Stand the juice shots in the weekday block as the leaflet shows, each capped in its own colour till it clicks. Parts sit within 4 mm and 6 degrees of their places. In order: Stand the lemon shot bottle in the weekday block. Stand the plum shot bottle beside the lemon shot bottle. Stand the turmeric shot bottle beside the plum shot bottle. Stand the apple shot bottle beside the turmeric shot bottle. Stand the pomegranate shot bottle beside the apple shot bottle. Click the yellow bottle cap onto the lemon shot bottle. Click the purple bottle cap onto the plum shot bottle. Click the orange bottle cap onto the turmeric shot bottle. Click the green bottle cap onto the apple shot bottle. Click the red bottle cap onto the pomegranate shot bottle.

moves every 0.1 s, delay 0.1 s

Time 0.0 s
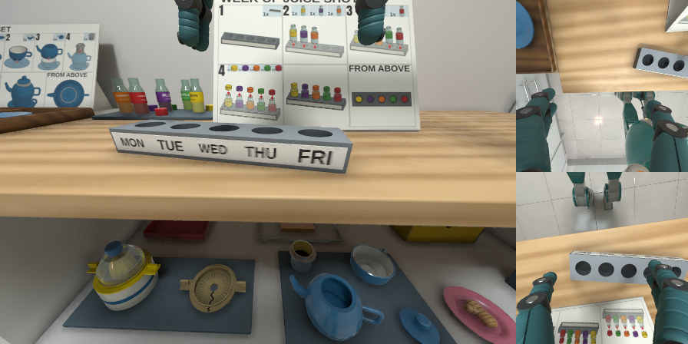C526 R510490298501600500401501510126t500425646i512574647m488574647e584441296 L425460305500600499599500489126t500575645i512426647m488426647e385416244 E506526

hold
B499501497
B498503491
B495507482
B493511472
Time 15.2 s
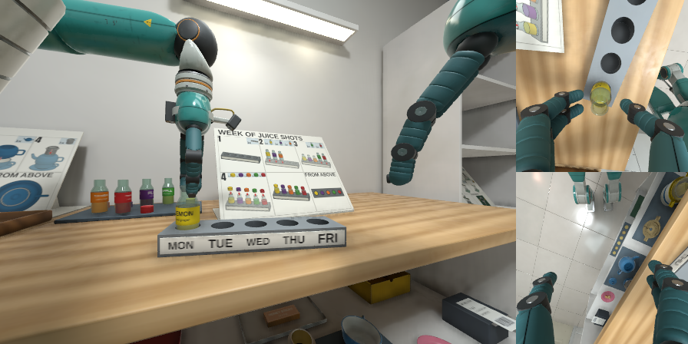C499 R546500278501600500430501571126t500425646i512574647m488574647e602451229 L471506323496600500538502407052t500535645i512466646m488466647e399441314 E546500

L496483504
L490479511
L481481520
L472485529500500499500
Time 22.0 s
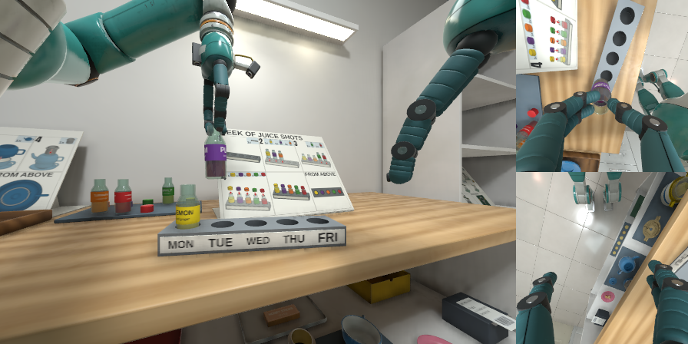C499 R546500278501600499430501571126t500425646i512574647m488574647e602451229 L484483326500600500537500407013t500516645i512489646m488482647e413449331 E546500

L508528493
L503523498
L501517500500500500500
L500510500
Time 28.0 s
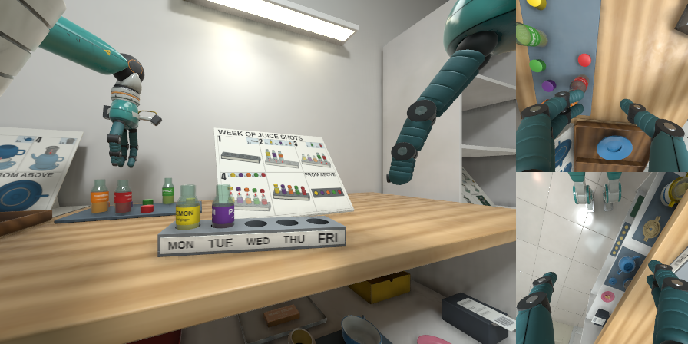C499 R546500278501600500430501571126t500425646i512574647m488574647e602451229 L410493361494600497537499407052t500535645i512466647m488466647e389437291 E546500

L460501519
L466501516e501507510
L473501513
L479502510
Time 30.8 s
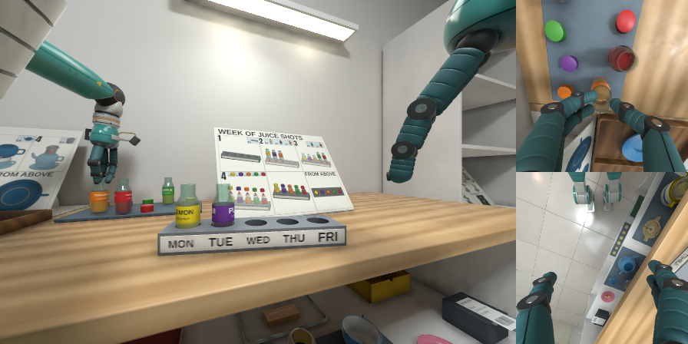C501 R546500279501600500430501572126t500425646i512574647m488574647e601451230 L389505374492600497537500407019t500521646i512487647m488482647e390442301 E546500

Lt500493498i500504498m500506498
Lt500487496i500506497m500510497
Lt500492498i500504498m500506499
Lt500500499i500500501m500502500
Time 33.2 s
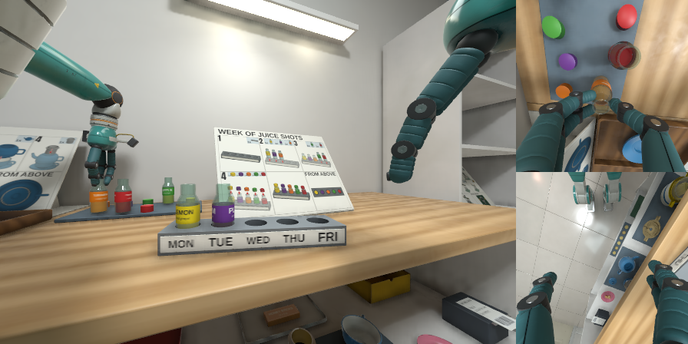C501 R546500279501600500430501572126t500425646i512574647m488574647e601451230 L388507373492600497537500407018t500518646i512484647m488484647e390442300 E546500

Lt500488496i500509497m500507497
L500500500m500507497
L500499500
L500493500
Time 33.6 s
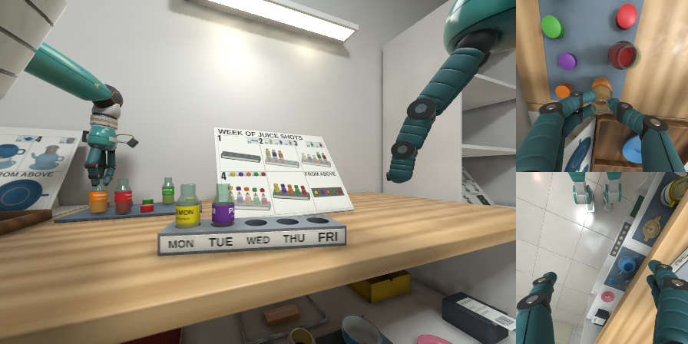C501 R546500279501600500430501572126t500425646i512574647m488574647e601451230 L388507373492600497537500407016t500517645i512484647m488484646e390442300 E546500

L500485500
L501475499
L503467498500501500500t500488495i500510496m500508497e500497498
L509459496t500487495i500511496m500510497
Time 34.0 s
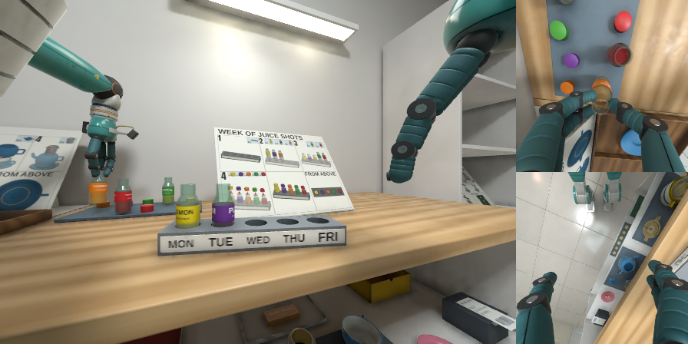C501 R546500279501600499430501572126t500425646i512574647m488574647e601451230 L388499373492600497536500407016t500517645i512484647m488484646e390440300 E546500

L517454493500501500500t500485493i500513495m500511496
L527457488499502500500t500484493
L535463485500502500500
L541472483500503500500
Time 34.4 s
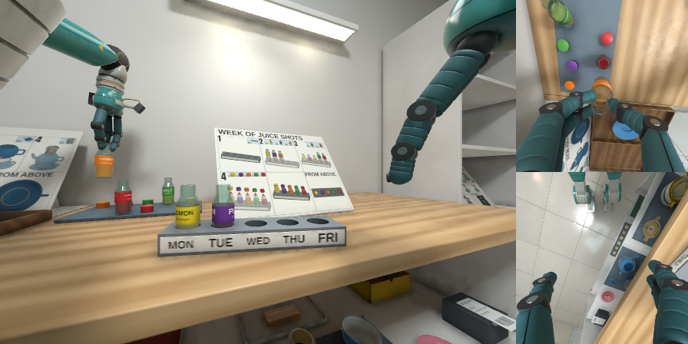C499 R546500278501600499430501571126t500425646i512574647m488574647e602451229 L397480367492600497535500406015t500516645i512484647m488484646e391436296 E546500

L545479482500503499500e501496496
L548486481499503499500
L549492480499503499500
L550496480500503499500
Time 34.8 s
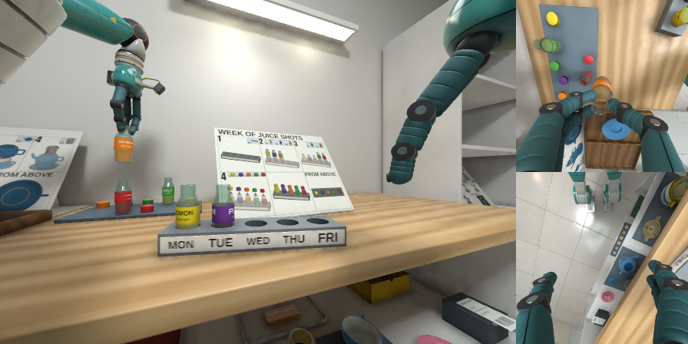C499 R546500278501600499430501571126t500425646i512574647m488574647e602451229 L417472359492600498530500405015t500516645i512484647m488484646e392433294 E546500

L550498480500503499500
L550499480500504499500
L551500480499504499500
L551499480499503499500
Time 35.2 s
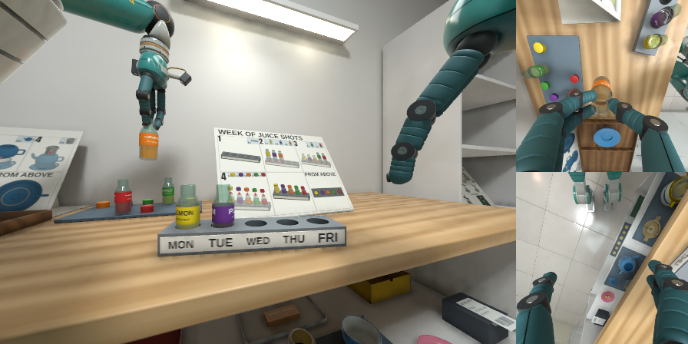C499 R546500278501600499430501571126t500425646i512574647m488574647e602451229 L441471349492600498525500403015t500516645i512484647m488484646e395431298 E546500

L550499480500503499500
L550500480500503499500
L549500480500503498500e519501528
L546502482500503498500e521497523
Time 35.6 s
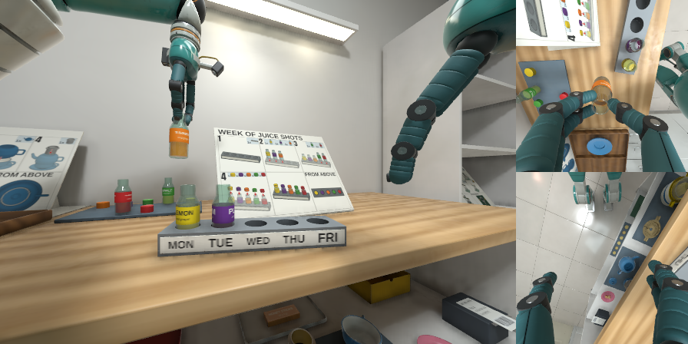C499 R546500278501600499430501571126t500425646i512574647m488574647e602451229 L460471341492600499521501402015t500516645i512484647m488484646e400432306 E546500

L542503484499503499500e523495520
L540505484499503499500e525488511
L541509484500503499500e528478500
L542514484500503499500e531475497
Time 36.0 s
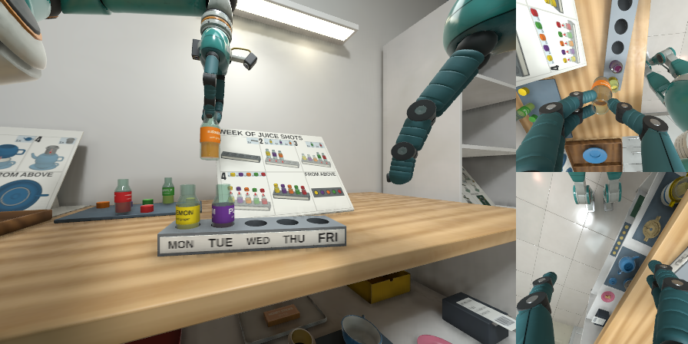C499 R546500278501600499430501571126t500425646i512574647m488574647e602451229 L478473334493600499516500401015t500516645i512484647m488484646e410428314 E546500

L542522484500503499500e531485506
L538530486500503498500e528497514
L528535491e521503515
L517534495e515504511
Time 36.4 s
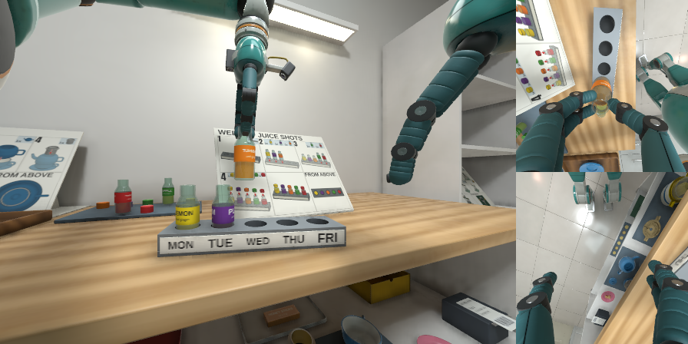C499 R546500278501600499430501571126t500425646i512574647m488574647e601451229 L495484327493600499512500401015t500516645i512484647m488484646e424421316 E546500

L509529497500501499500e508507510
L504523499e503510511
L501517500
L500511501
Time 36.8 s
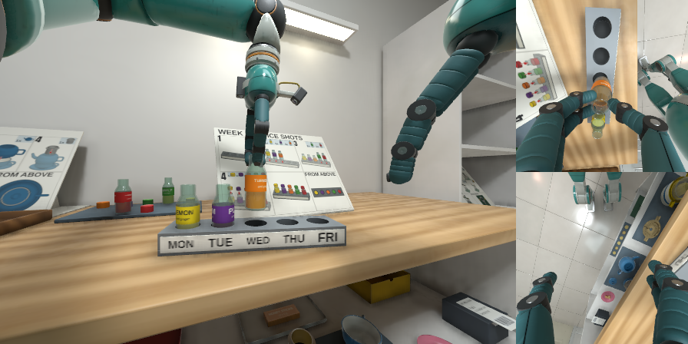C499 R546500278501600500430501571126t500425646i512574647m488574647e602451229 L498496326493600499511500401015t500516645i512484647m488484646e429424321 E546500

L500505501
L500502500
hold
hold
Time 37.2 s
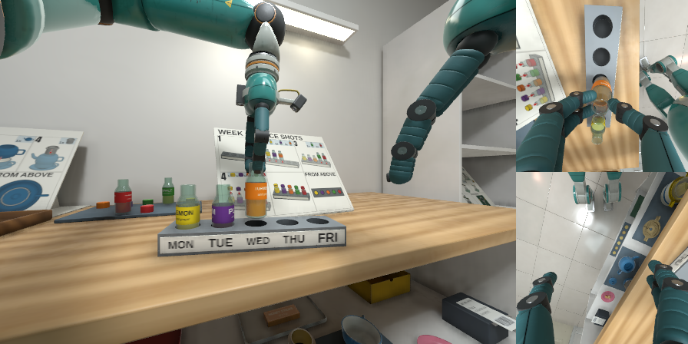C499 R546500278501600500430501571126t500425646i512574647m488574647e602451229 L498498326494600500511500401015t500516645i512484647m488484646e429424321 E546500

hold
hold
hold
L500501501
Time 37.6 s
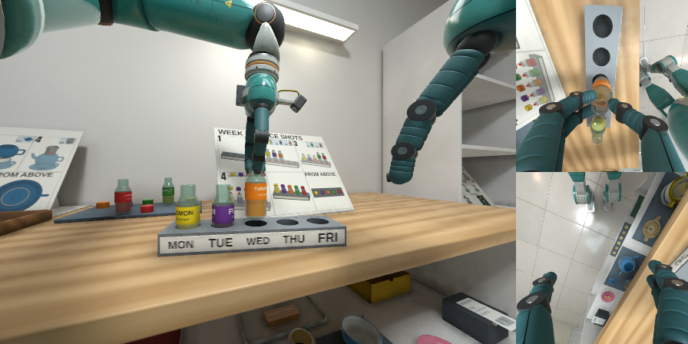C499 R546500278501600499430501571126t500425646i512574647m488574647e602451229 L498498326494600500511500401015t500516645i512484647m488484646e429424321 E546500

L500503501
L500505501501500499500
L500505501
L500506501
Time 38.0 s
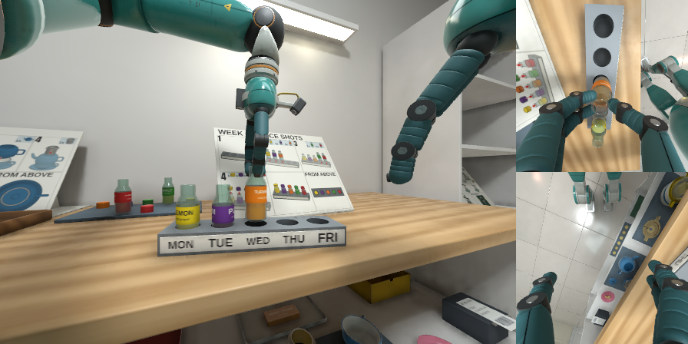C499 R546500278501600499430501571126t500425646i512574647m488574647e602451229 L498500326495600500511501401015t500516645i512484647m488484646e429425322 E546500

L500507500
L500509500
L500510500
L500509500
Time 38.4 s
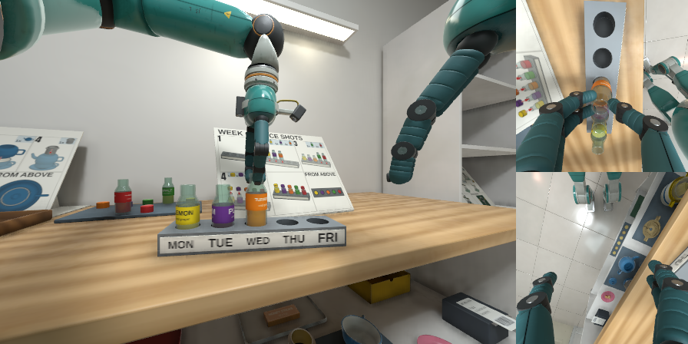C499 R546500278501600500430501571126t500425646i512574647m488574647e602451229 L498503326495600500511501401015t500516645i512484647m488484646e429425322 E546500

L501508500
L500507500
L500505500
L500503500
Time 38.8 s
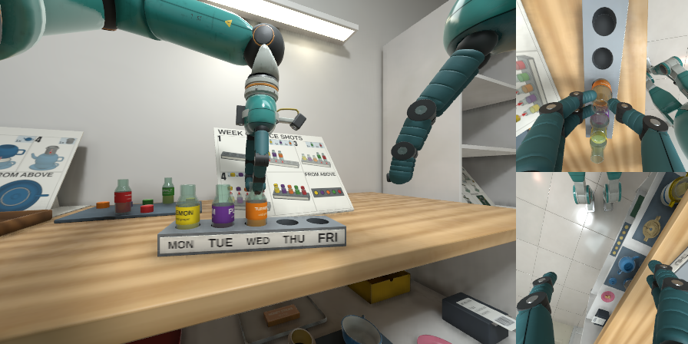C499 R546500278501600500430501571126t500425646i512574647m488574647e602451229 L498507326495600500511501401015t500516645i512484647m488484646e430425323 E546500

hold
L500500500
L500500500
hold
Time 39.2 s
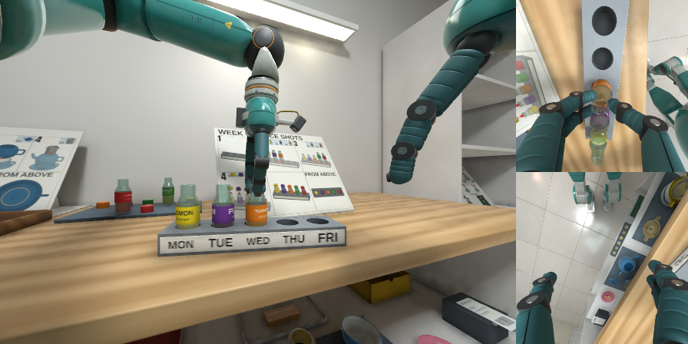C499 R546500278501600500430501571126t500425646i512574647m488574647e602451229 L499507326495600500511501401015t500516645i512484647m488484646e430426323 E546500

hold
L500501500t500492497i500507498m500506498
Lt500501500i500501500m500501500
Lt500502500i500498500m500498500
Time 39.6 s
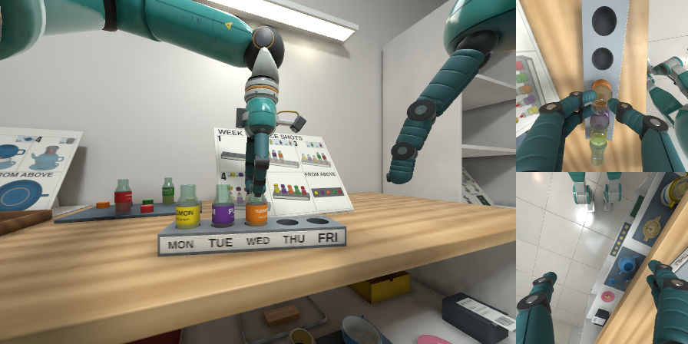C499 R546500278501600500430501571126t500425646i512574647m488574647e602451229 L499507326495600500511501401016t500517645i512484647m488484646e431426323 E546500

Lt500502500i500497500m500497500
Lt500503500i500496500m500496500
Lt500508500i500491500m500492500
Lt500515500i500484500m500485500
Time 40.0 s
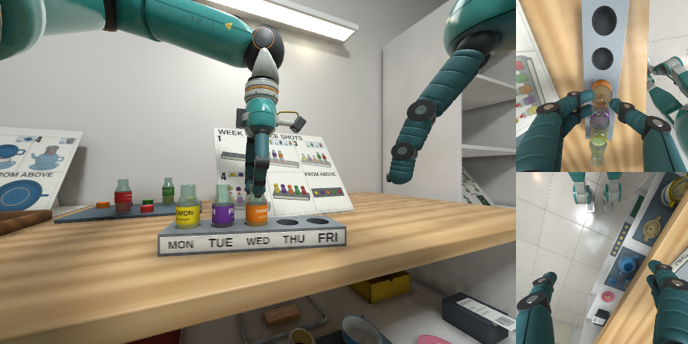C499 R546500278501600499430501571126t500425646i512574647m488574647e602451229 L499508326495600500511501401026t500522645i512479647m488479646e431426323 E546500

hold
Li500492499
hold
L500499500i500499500
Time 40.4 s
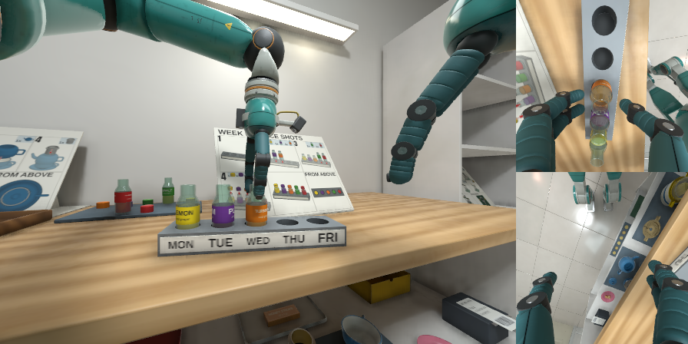C499 R546500278501600500430501571126t500425646i512574647m488574647e602451229 L499508326495600500511501401050t500534645i512467647m488467647e431426323 E546500

L500493500
L499486501
L491481505500499500500
L481479509500498500500
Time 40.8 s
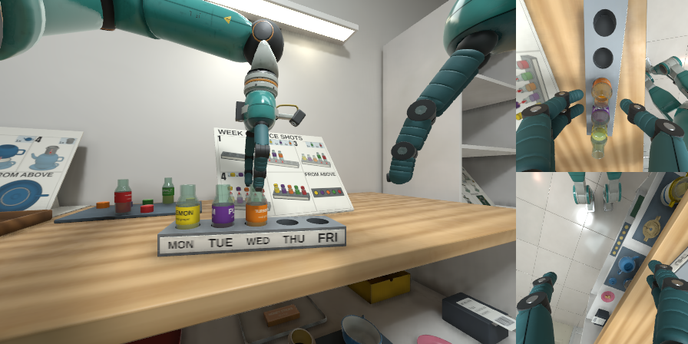C499 R546500278501600500430501571126t500425646i512574647m488574647e602451229 L498503327495600501511501401052t500535645i512466647m488466647e429426323 E546500

L472483514500498500500
L467489517500497500500
L466493517
L466495517500498500500e482580525
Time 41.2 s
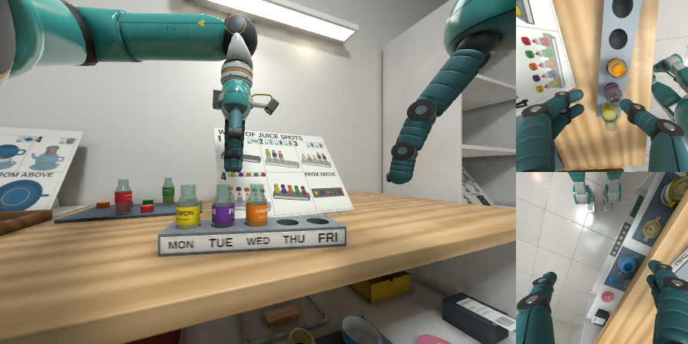C499 R546500278501600500430501571126t500425646i512574647m488574647e602451229 L484496334496600500515501401052t500535645i512466647m488466646e412449330 E546500

L466497518500497501500e487566514
L466499517500497501500e482536497
L470499514501498501500e479512488
L472499513501498501500e480500485
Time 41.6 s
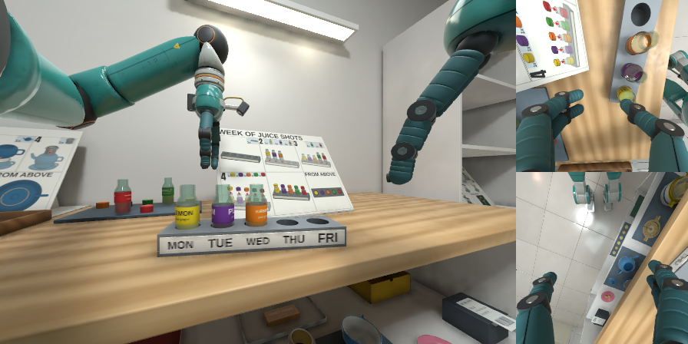C499 R546500278501600499430501571126t500425646i512574647m488574647e602451229 L471496340497600500518500402052t500535645i512466647m488466646e407468333 E546500

L474498514500498501500e479496484
L469500519500497500500e477497481
L462500525500497500500e475500479
L459499530500497500500e481498482
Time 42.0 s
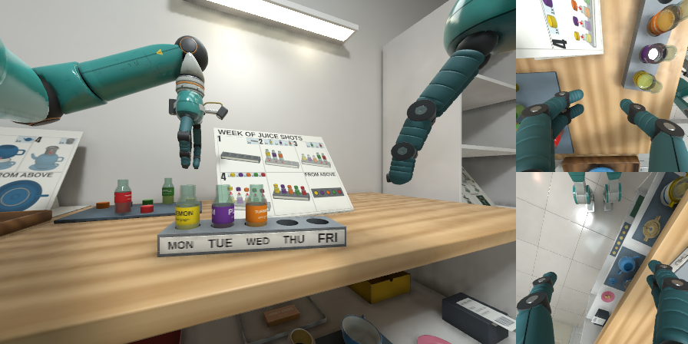C499 R546500278501600500430501571126t500425646i512574647m488574647e602451229 L458495348497600500522501403052t500535645i512466647m488466646e398468325 E546500

L460499535500497500500e486497486
L464499540501496500500e492494491
L469499544501496500500e498485495
L472500547500496500500e505479500
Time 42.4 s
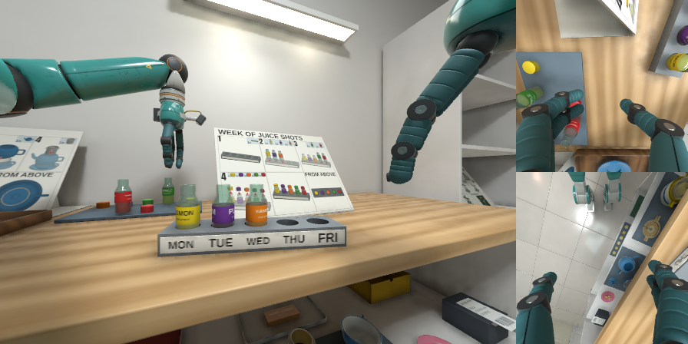C499 R546500278501600500430501571126t500425646i512574647m488574647e602451229 L441494364498600500528500404052t500535645i512466647m488466646e391466319 E546500

L474500548501497500500
L476500548501497500500
L476500548501496499500
L478501545501496500500
